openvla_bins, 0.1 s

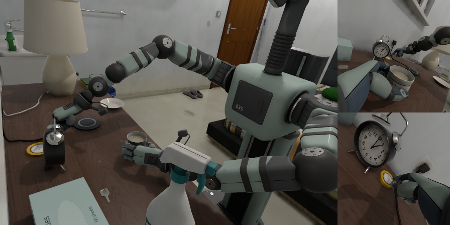R -359 73 753, -29 90 33, -79 -3 -62, 0, tips 28 66 79, 24 89 104, 4 34 54, -9 31 49. L -102 103 728, -41 -19 89, 91 2 42, 55, tips 14 -6 105, 17 -75 105, 3 -73 105, -10 -71 102. Camera 1281, 14 -89 -44

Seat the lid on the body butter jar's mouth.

127 132 127 128 128 128 0 128 128 128 128 128 128 128 128 128 128 128 128 128 128 128 128 128 128 126 127 128 128 128 128 128 128 128 128 128 128 128
